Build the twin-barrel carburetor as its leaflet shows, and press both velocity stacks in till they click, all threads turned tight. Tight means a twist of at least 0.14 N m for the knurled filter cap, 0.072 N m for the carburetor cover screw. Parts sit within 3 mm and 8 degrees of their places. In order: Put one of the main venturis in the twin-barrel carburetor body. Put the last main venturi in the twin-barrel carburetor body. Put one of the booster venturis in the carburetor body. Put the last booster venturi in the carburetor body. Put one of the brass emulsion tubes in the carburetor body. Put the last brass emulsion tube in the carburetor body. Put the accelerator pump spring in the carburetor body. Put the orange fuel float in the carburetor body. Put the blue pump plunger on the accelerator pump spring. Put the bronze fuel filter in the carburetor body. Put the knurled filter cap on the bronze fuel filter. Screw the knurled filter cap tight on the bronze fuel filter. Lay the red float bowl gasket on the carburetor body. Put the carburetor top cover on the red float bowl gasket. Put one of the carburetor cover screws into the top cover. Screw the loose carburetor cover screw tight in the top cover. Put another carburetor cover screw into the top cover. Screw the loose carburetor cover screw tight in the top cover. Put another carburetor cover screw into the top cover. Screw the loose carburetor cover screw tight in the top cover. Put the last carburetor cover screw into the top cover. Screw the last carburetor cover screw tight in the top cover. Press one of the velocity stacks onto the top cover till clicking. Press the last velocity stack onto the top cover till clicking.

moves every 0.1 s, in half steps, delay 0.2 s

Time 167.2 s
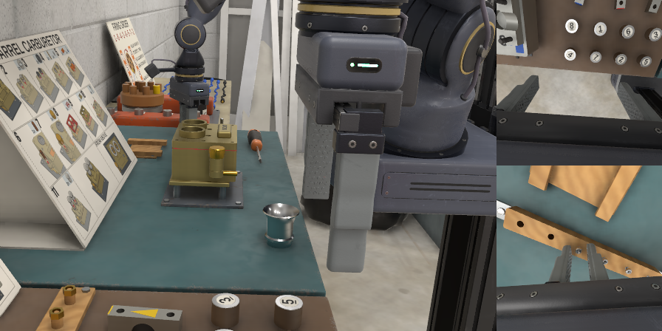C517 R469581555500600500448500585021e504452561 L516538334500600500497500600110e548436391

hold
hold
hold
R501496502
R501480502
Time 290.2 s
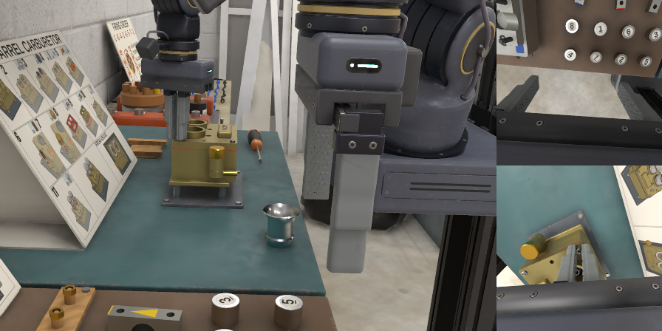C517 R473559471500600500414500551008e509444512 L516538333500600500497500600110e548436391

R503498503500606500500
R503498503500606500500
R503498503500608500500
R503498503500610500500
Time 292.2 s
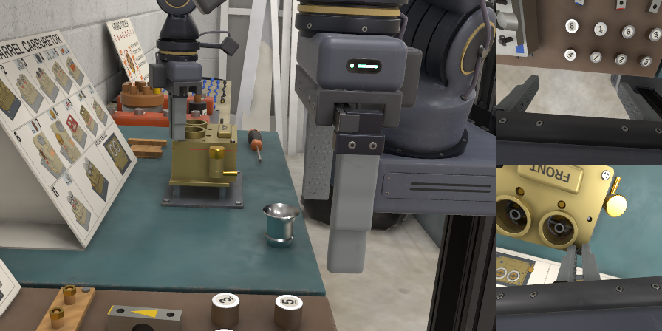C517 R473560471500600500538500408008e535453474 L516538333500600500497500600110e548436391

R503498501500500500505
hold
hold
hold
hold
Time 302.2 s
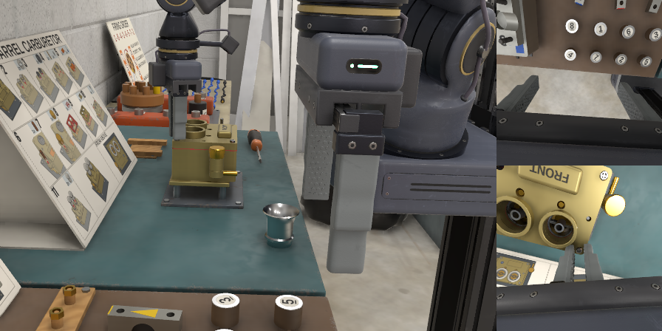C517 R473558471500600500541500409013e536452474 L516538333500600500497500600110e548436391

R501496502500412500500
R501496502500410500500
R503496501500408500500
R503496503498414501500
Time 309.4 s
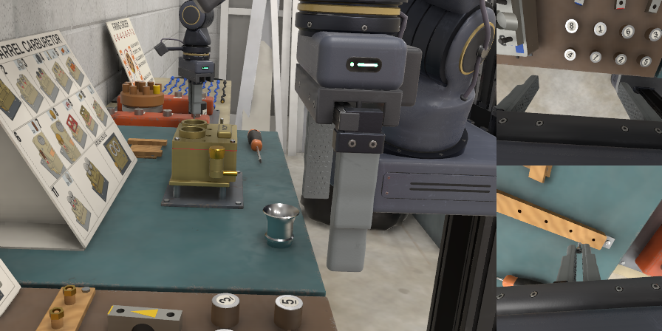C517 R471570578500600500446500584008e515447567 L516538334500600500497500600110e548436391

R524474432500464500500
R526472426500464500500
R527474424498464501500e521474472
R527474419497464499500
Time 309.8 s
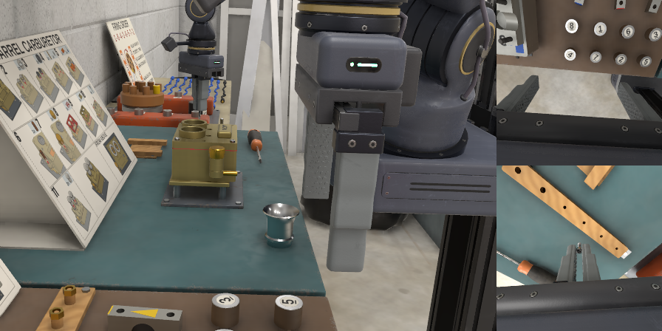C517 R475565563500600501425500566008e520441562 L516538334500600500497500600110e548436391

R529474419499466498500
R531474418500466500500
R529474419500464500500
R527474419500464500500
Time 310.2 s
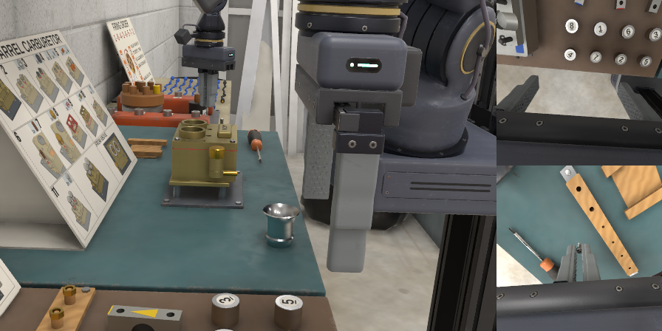C517 R481559545500600500410500543008e525436556 L516538334500600500497500600110e548436391

R527476419497464499500
R528478421497464499500
R526478426500464500500
R525480431500464500500
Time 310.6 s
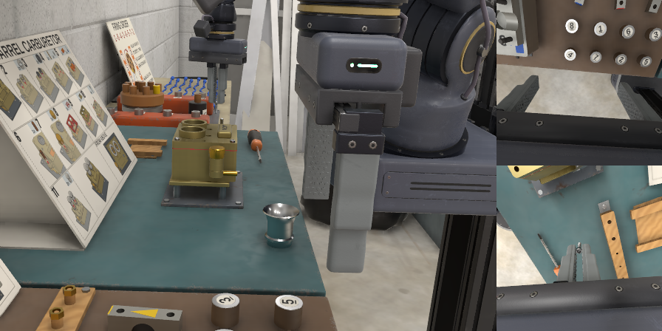C517 R487554527500600500401500517008e528433552 L516538334500600500497500600110e548436391

R523484436499466498500
R519486442499464498500
R517488452498464501500
R515490459498464501500
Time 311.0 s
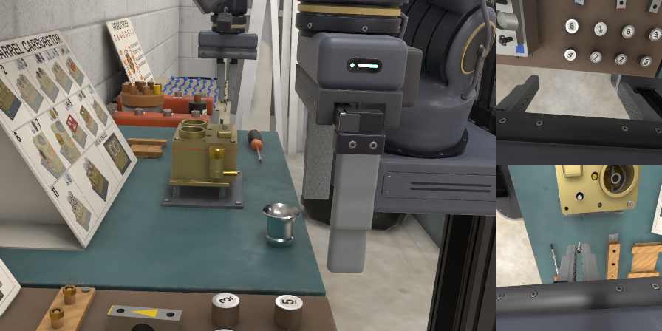C517 R492550512501600501401501490008e528432548 L516538333500600500497500600110e548436391

R514498470500470500500
R509506479500480500500
R506508489498468501500
R503504497498438501500
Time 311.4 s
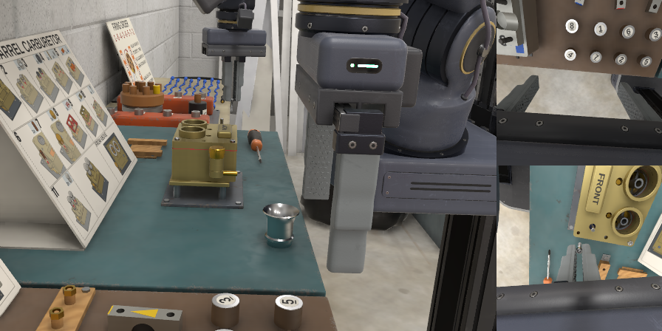C517 R495549504500600501406500466008e526433545 L516538333500600500497500600110e548436391

R503502501500418500500
R501502502500414500500
R502502504500412500500
R502500504500410500500
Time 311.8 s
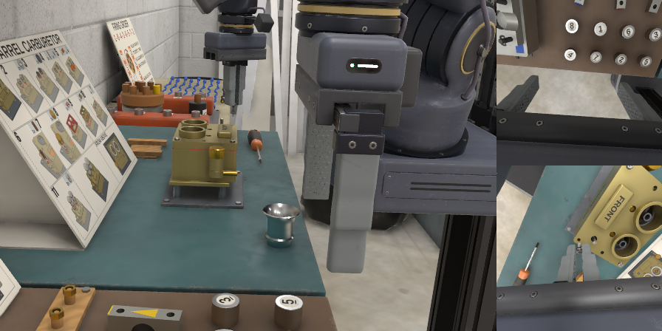C517 R495550502500600500433500426008e524434548 L516538334500600500497500600110e548436391

R503500501500412500500
R503502501500412500500
R501502502498410501500
R501502502498412501500
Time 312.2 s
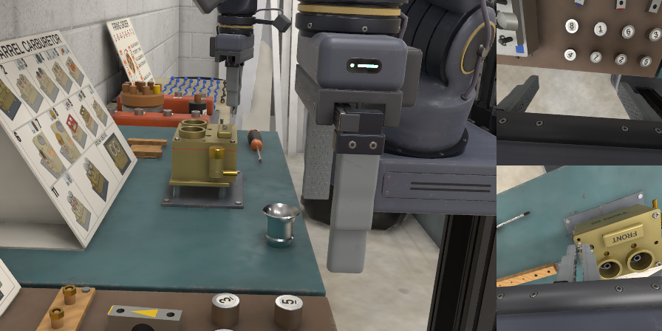C517 R495550502500600500495500400008e521437552 L516538333500600500497500600110e548436391

R503502503500432500500
R503500501500466500500
hold
hold
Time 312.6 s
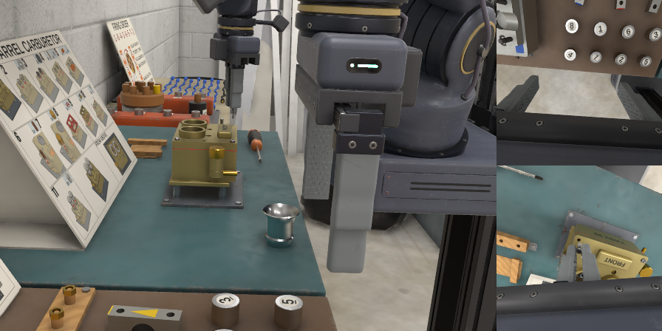C517 R495551502500600500549500413008e519439555 L516538334500600500497500600110e548436391

hold
hold
hold
R502500504
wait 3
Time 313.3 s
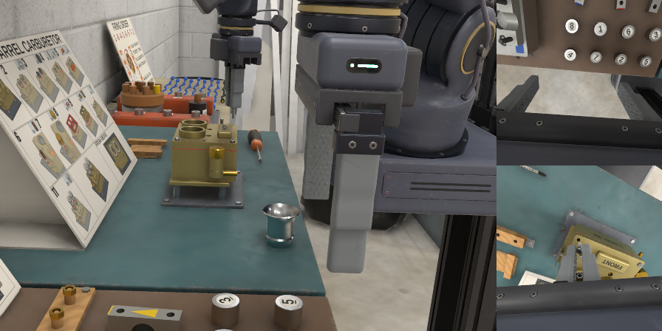C517 R495551502500600500550500413008e519439555 L516538333500600500497500600110e548436391

R503506503
R503512503
R501512502
R501508502
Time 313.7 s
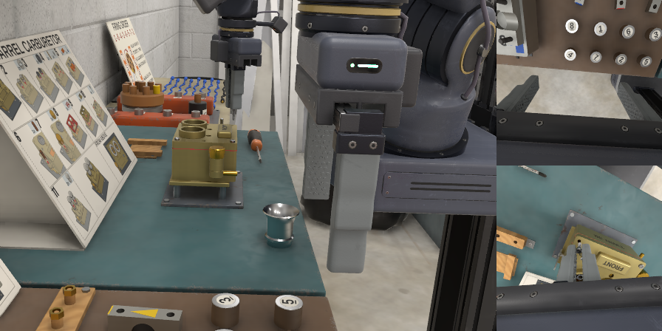C517 R495552503500600500550500413008e518439554 L516538333500600500497500600110e548436391

R503504501
hold
hold
hold
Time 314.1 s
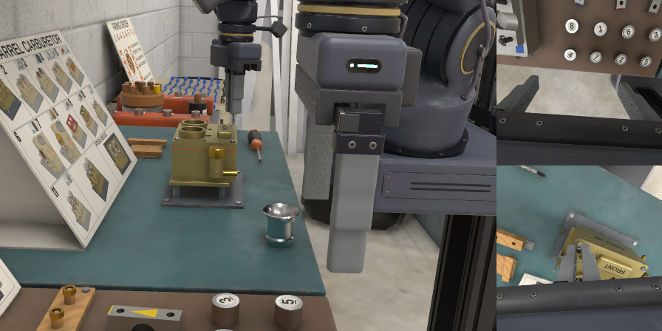C517 R495554503500600500550500413008e517440554 L516538333500600500497500600110e548436391

R501500502
R501502502
R501504502
R501506502
R503506501
R503504501
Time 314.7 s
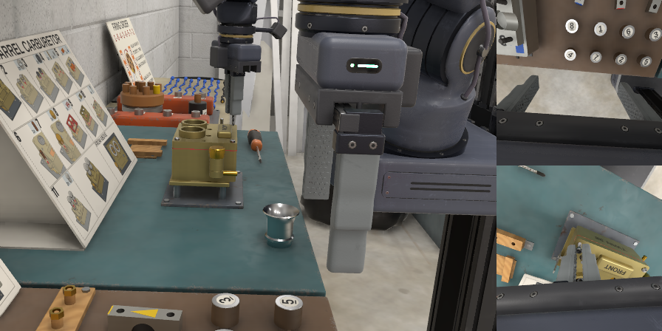C517 R495555503500600500550500413008e516440554 L516538333500600500497500600110e548436391

hold
R501502502
hold
hold
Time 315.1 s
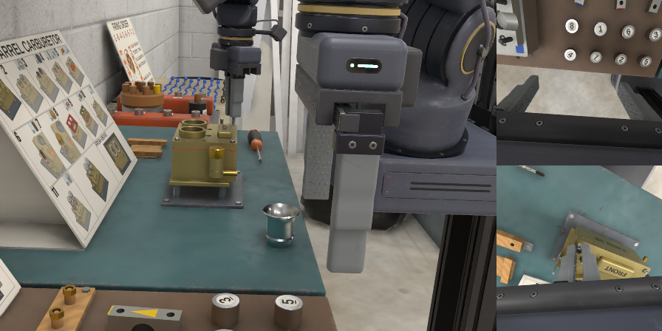C517 R495556503500600500550500413008e515440553 L516538333500600500497500600110e548436391

R503504501
R503508501
R503508501
hold
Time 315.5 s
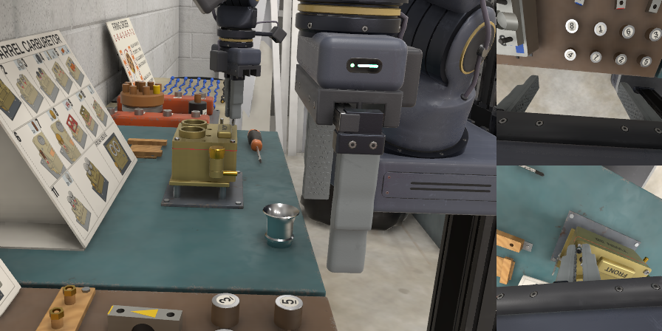C517 R495557503500600500550500414008e514441553 L516538333500600500497500600110e548436391

hold
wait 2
R502500504
R502502504
R503504501
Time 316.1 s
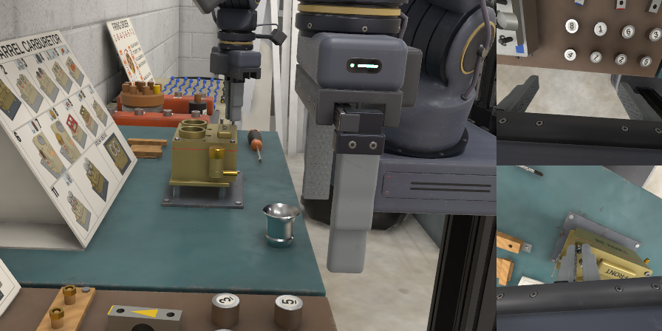C517 R495557503500600500550500413008e514441553 L516538333500600500497500600110e548436391

R503506501
R501504502
R501502502
hold
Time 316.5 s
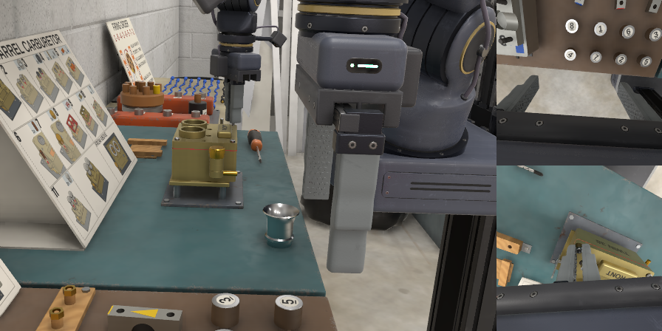C517 R495558503500600500550500414008e513441552 L516538333500600500497500600110e548436391

hold
R503500501
R503502501
R503504503
hold
R503504503
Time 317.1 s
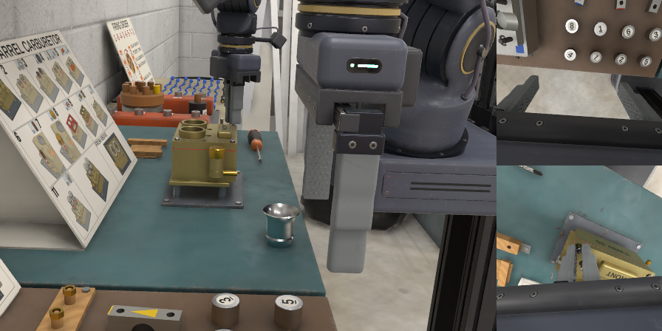C517 R495559503500600500550500413008e513442552 L516538333500600500497500600110e548436391

hold
hold
R503504503500546500500
R503504503500592500500
R503504503500608500500
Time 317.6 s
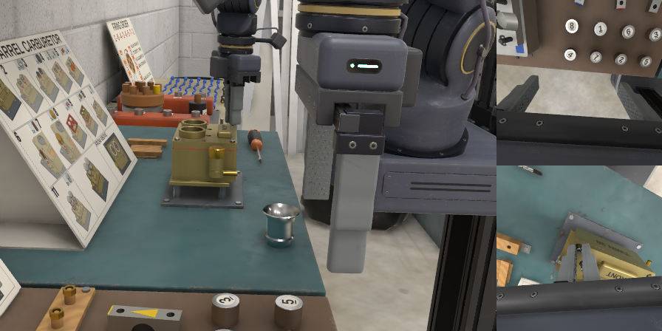C517 R495559503500600500539500408008e513441551 L516538334500600500497500600110e548436391

R503504503500608500500e512486467
R503504503499610498500
R503504501499612498500
R503504501500612500500
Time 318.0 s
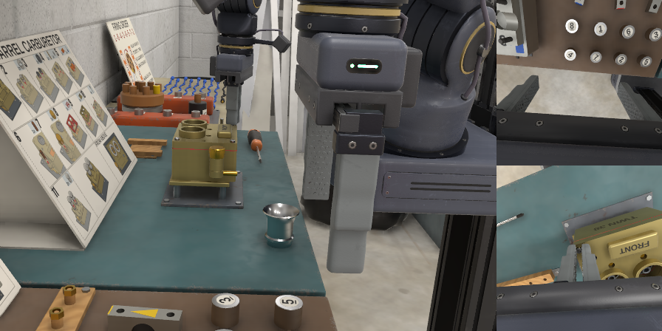C517 R495559503500600500460500408008e516438545 L516538333500600500497500600110e548436391

R503504501500610500500
R503504501500608500500
R503504501500610500500
R503504501500610500500
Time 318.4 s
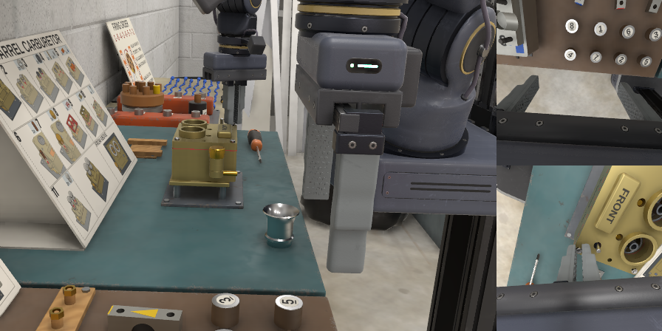C517 R495559503500600500405500468007e519435539 L516538334500600500497500600110e548436391

R503504501500610500500e515490459
R501504502500610500500
R501504502500610500500
R501504502498610501500
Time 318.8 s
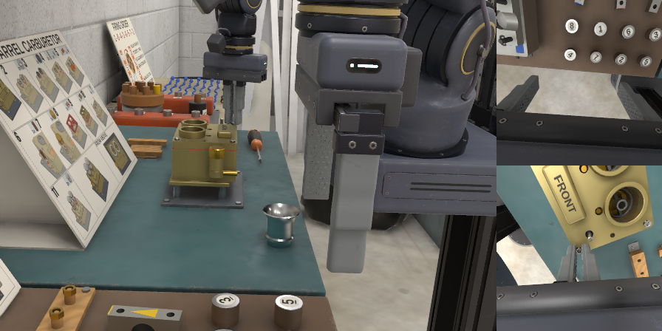C517 R495559503500600500412500548007e523433531 L516538333500600500497500600110e548436391

R501504502498610501500
R501504502500610500500
R501504502500608500500
R501504502500608500500
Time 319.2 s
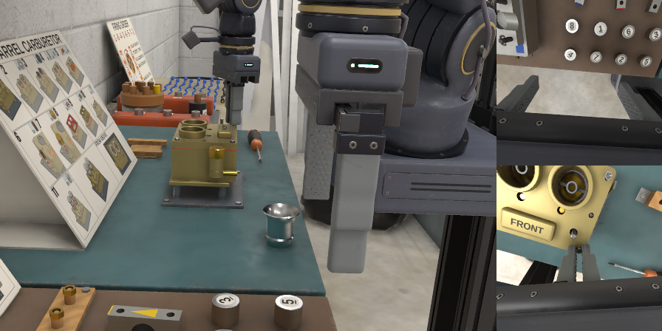C517 R495559503500600500476500597007e527432524 L516538333500600500497500600110e548436391

R501504502500612500500
R501504502501612502500
R501504502501610502500
R501504502500608500500
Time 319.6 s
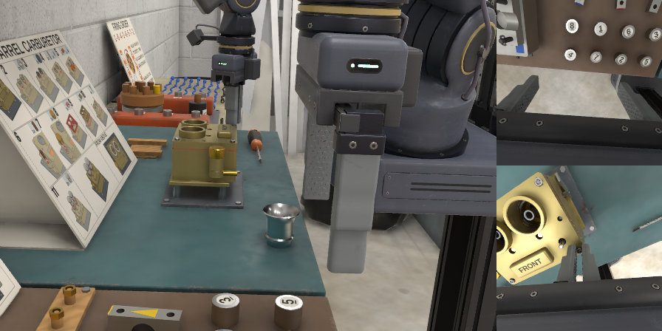C517 R495559503500600500556500583007e530432515 L516538333500600500497500600110e548436391

R502504504500606500500
R502504504500610500500
R502504504500608500500
R502504504501608502500
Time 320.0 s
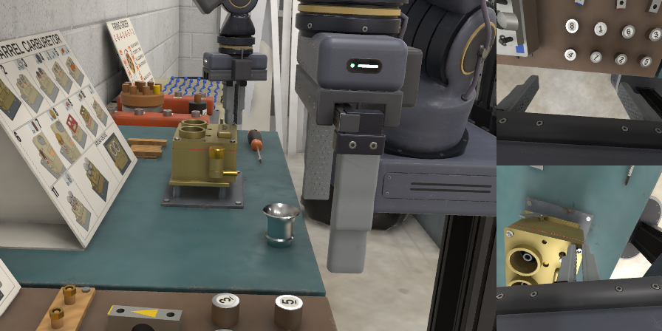C517 R495559503501600500599500516007e534433506 L516538333500600500497500600110e548436391

R502504504501608502500
R502504504500608500500
R502504504502608499500
R502502504502610499500
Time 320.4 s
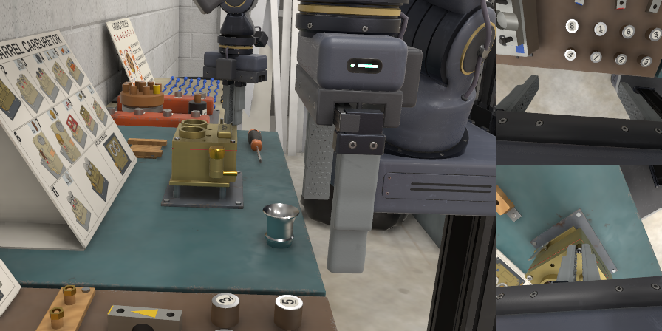C517 R495559503500600499579500439007e539436495 L516538333500600500497500600110e548436391

R502502504500602500500
R502502504501564502500
hold
hold
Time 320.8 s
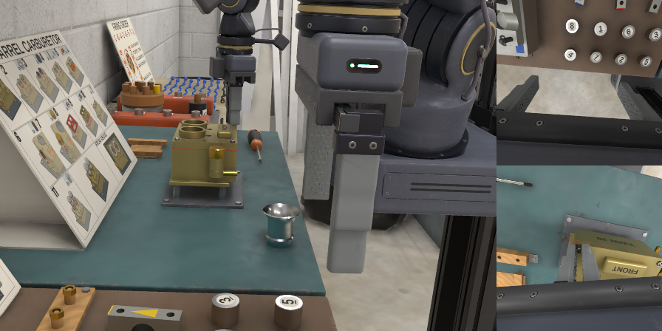C517 R495559503500600500523500403007e543441485 L516538333500600500497500600110e548436391

hold
R503502501500500500510
R503502501500500500507
hold
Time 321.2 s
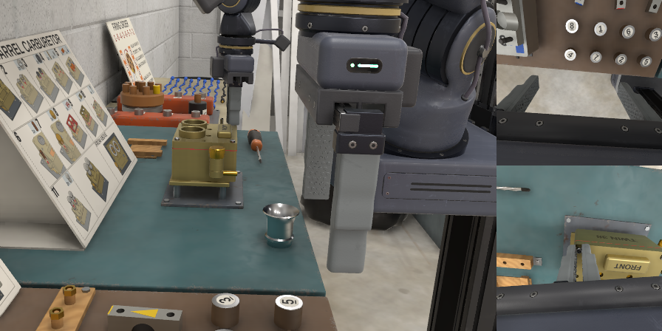C517 R495559503500600500521500402007e543441485 L516538333500600500497500600110e548436391

hold
hold
R502500504
hold
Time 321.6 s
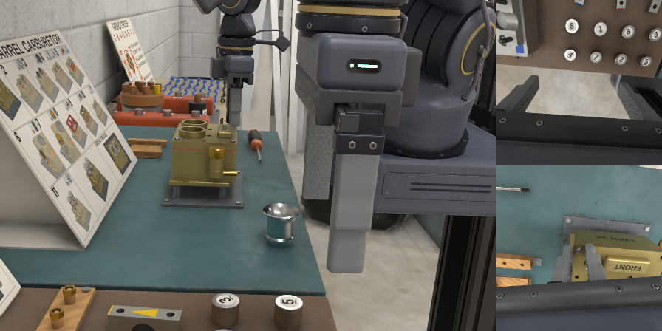C517 R495560503500600500521500402014e543441485 L516538333500600500497500600110e548436391

R501496502
R503496501500476500500
R503498501500432500500
R502500504500402500500
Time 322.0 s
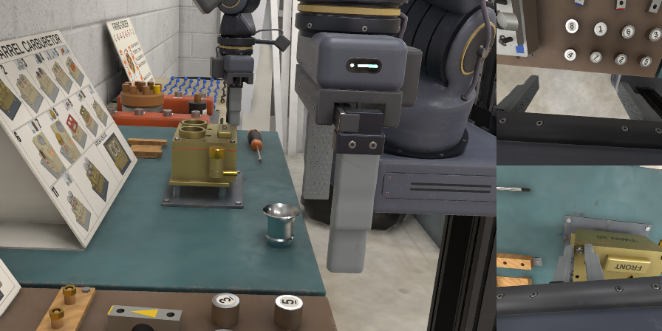C517 R495559503500600500529500404014e543440486 L516538333500600500497500600110e548436391

R501500502500392500500
R503498501500394500500
R501498502500392500500
R501500502500394500500
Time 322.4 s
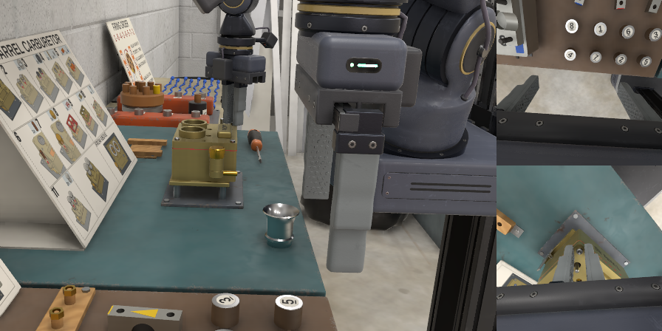C517 R495559503500600500588500453014e538435497 L516538333500600500497500600110e548436391

R501500502500392500500
R503498501500392500500
R503498501500394500500
R501500502500396500500
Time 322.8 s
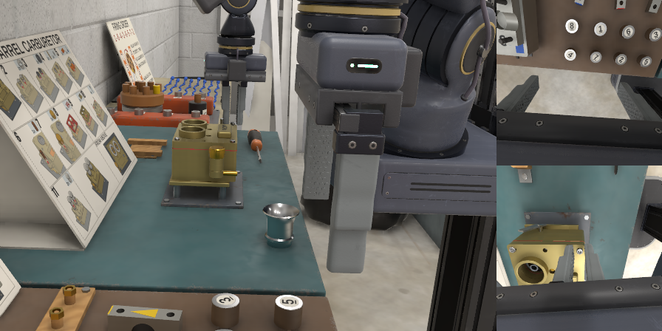C517 R495559503500600500594500533014e534432508 L516538333500600500497500600110e548436391

R503500503500392500500
R503498501500392500500
R501498502500396500500
R501500502500392500500
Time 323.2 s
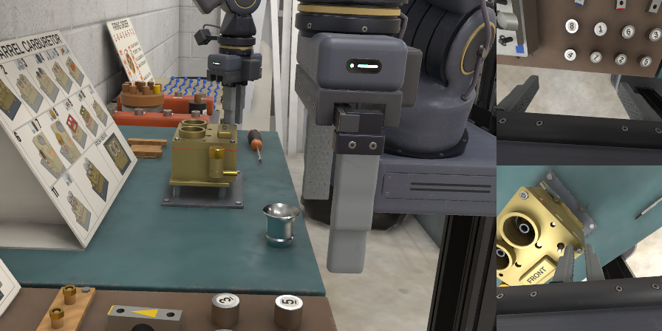C517 R495559503500600500541500591014e530431517 L516538333500600500497500600110e548436391

R501500502500392500500
R503500503500394500500
R503498503500396500500
R503498501500392500500
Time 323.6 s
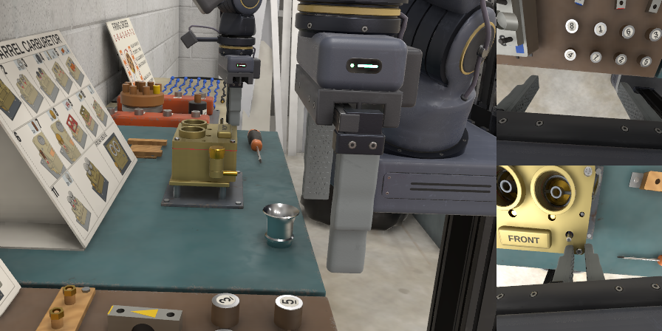C517 R495559503500600500461500592014e526432526 L516538333500600500497500600110e548436391

R501500502500392500500e485506526
R501500502500392500500
R503498501500392500500
R503498501500396500500
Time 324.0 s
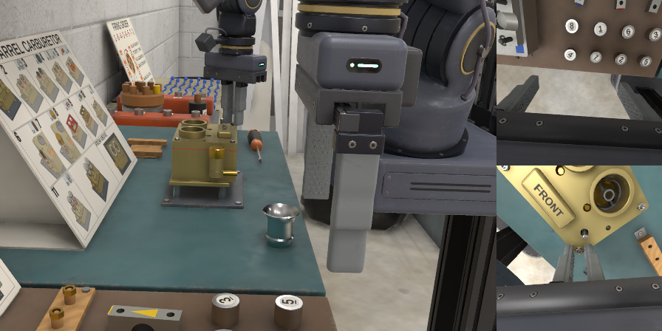C517 R495559503500600500405500532014e522433533 L516538333500600500497500600110e548436391

R501500502500394500500
R502500504500394500500
R503500501500394500500
R503500501500392500500
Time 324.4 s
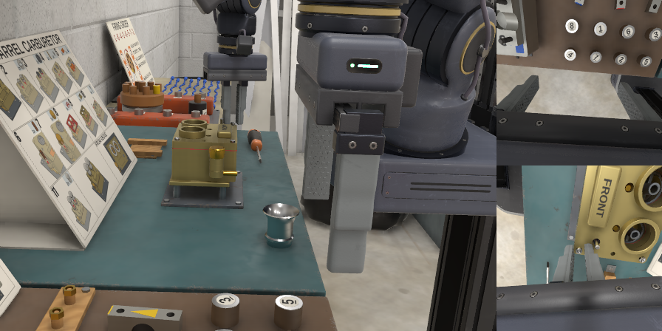C517 R495559503500600500411500454014e519436540 L516538333500600500497500600110e548436391

R501500502500392500500
R502498504500392500500
R503498501498392501500
R503500501498394501500
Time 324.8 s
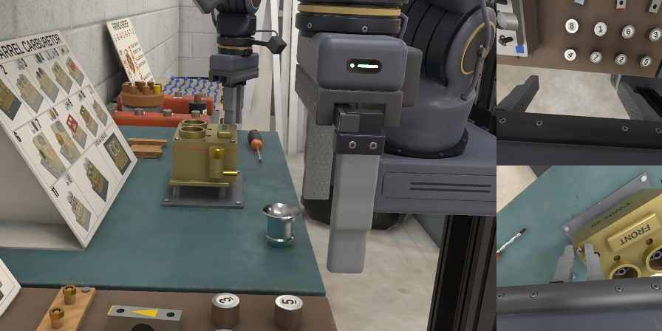C517 R495559503500600500475501403014e515439546 L516538333500600500497500600110e548436391

R501500502500392500500
R502500504500418500500
R503500501500462500500
R503500501500492500500
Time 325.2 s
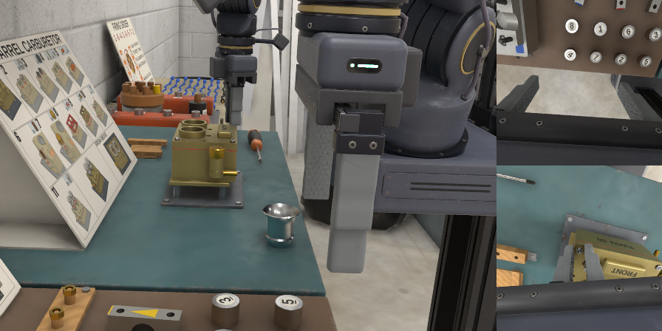C517 R495559503500600500547500412014e513442552 L516538333500600500497500600110e548436391

hold
hold
R501498502500500500486
hold
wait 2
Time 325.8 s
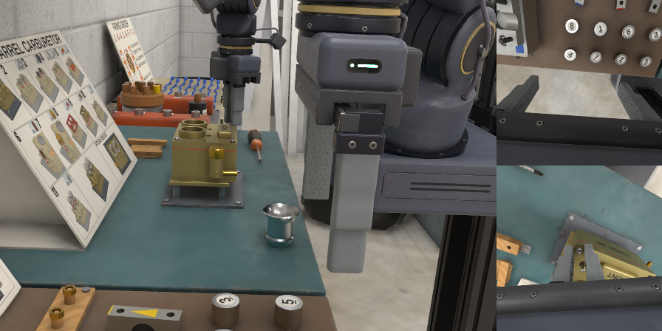C517 R495559503500600500551500414014e512442552 L516538333500600500497500600110e548436391

hold
hold
R503500503498526501500
R503500503498570501500
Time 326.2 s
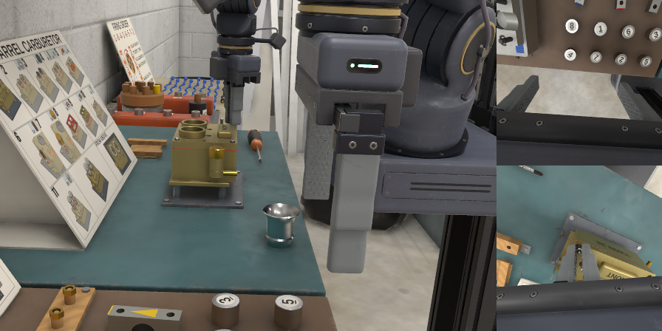C517 R495559503500600500551500414008e512442552 L516538333500600500497500600110e548436391

R503500503500598500500
R503500503502608499500e514482466
R503500501502606499500
R503500501500606500500
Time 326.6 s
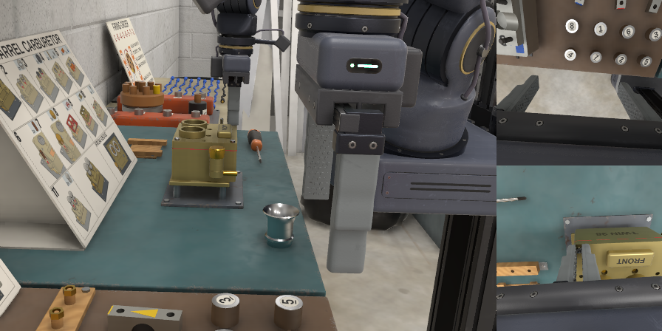C517 R495559503500600500487500401008e515439547 L516538333500600500497500600110e548436391

R503500501500608500500
R503500501500608500500
R503500501500608500500
R503500501500608500500
